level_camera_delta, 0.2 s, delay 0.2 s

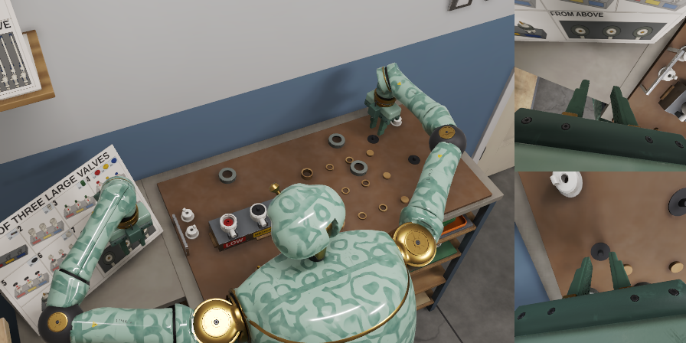R 391 1283 1225, -1 100 0, 54 0 -84, 27. L -305 1201 737, -1 100 0, 81 0 59, 35. Base. Camera 1348, 0 78 63, 100 -1 0

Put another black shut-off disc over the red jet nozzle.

R495507497501500500500 L500500500
